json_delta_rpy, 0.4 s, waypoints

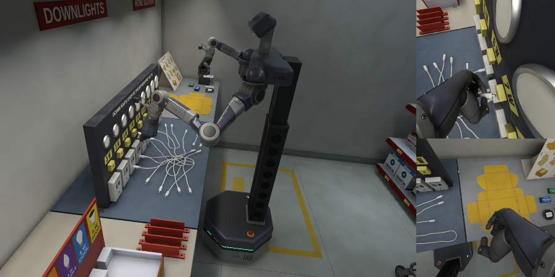R 357 -387 302, -27 51 -82, 69 -49 -53, 10, tips 17 29 106, 18 65 108, 6 43 75, -10 41 66, -21 39 59. L 611 287 170, 47 -42 -78, 11 -85 52, 0, tips 12 -35 106, 19 -56 107, 6 -46 62, -10 -43 55, -22 -43 50. Base. Camera 227 1400 850, 3 -86 -50, -99 -8 8

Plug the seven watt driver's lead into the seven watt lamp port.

{"right": {"position": {"x": -0.7, "y": 0.2, "z": 0.3}, "thumb": {"thumb_x": 0.3, "thumb_y": 0.5, "thumb_z": -0.5}, "index": {"index_x": -0.6, "index_y": -0.1, "index_z": 0.3}, "middle": {"middle_x": -0.1, "middle_y": 0.1, "middle_z": -0.4}, "ring": {"ring_x": -0.6, "ring_y": -0.1, "ring_z": -0.3}, "little": {"little_x": 0.2, "little_y": -0.1, "little_z": 0.0}}, "left": {"position": {"x": 5.3, "y": -0.4, "z": 3.8}, "rotation": {"roll": 0.0, "pitch": -0.1, "yaw": -0.1}, "thumb": {"thumb_x": 3.1, "thumb_y": -11.7, "thumb_z": -5.7}, "index": {"index_x": 2.5, "index_y": 13.6, "index_z": -8.9}, "middle": {"middle_x": 0.0, "middle_y": 0.0, "middle_z": 0.1}, "ring": {"ring_x": -0.9, "ring_y": 0.4, "ring_z": -0.4}, "little": {"little_x": 0.3, "little_y": 0.0, "little_z": 0.0}}, "base": {"forward": 0.1, "left": -0.1, "turn_left": 0.0}}
